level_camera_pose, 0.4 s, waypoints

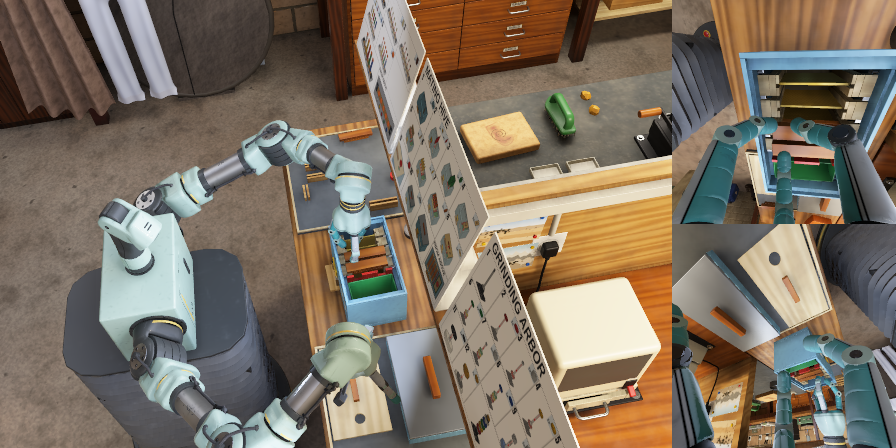R -31 1298 618, 8 93 36, -63 -23 74, 101, tips 0 -109 130, 29 16 146, -29 17 147. L -55 1382 966, -8 99 -8, 76 11 64, 34, tips 0 17 147, 15 -9 146, -34 -20 146. Base. Camera 1527, -5 80 60, 100 7 0
R492824404508593536437477574101t500500500i500500500m500500500 L486845492492599492576511564034t500500500i500500500m500500500 B500500500

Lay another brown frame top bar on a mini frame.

R492824404508593536437477574102 L486836491492599492576511564034t500500499m500499500
